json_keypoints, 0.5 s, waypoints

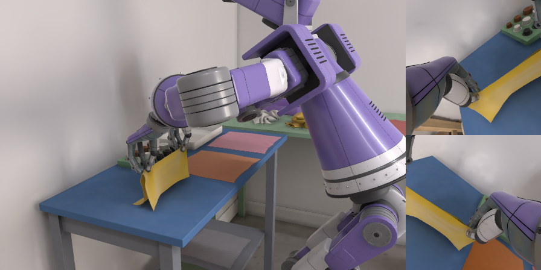R 424 114 115, 0 0 -100, 99 11 0, 1, tips 16 38 123, 21 53 126, 4 55 125, -12 49 122. L 410 301 114, 0 0 -100, -100 -2 0, 0, tips 15 -43 123, 22 -54 126, 4 -57 124, -12 -51 122. Base. Camera -226 1071 484, 49 -83 -27, -86 -50 -2
{"right": {"points": [423.2, 113.8, 234.7, 413.5, 112.4, 114.6, 434.0, 114.7, 114.7], "thumb": [16.2, 38.4, 123.4], "index": [21.3, 53.2, 125.6], "middle": [4.3, 55.0, 124.7], "ring": [-12.3, 48.8, 122.0]}, "left": {"points": [410.3, 301.0, 234.1, 400.4, 300.9, 114.0, 420.4, 301.4, 114.1], "thumb": [15.0, -42.6, 122.8], "index": [22.3, -54.1, 125.9], "middle": [4.5, -57.0, 123.8], "ring": [-12.2, -50.8, 121.5]}, "base": [0.0, 0.0, 0.000]}

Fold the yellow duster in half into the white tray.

{"right": {"points": [439.0, 101.4, 253.7, 429.0, 99.9, 133.7, 448.9, 102.5, 133.7], "thumb": [16.0, 49.5, 119.2], "index": [20.7, 45.1, 122.2], "middle": [3.8, 52.1, 123.7], "ring": [-12.3, 49.6, 122.0]}, "left": {"points": [425.9, 288.6, 252.1, 416.2, 288.5, 132.1, 436.2, 289.0, 132.2], "thumb": [16.3, -52.1, 119.0], "index": [20.7, -43.6, 121.8], "middle": [4.4, -56.9, 123.8], "ring": [-12.2, -51.4, 121.5]}, "base": [-0.5, 0.1, 0.000]}
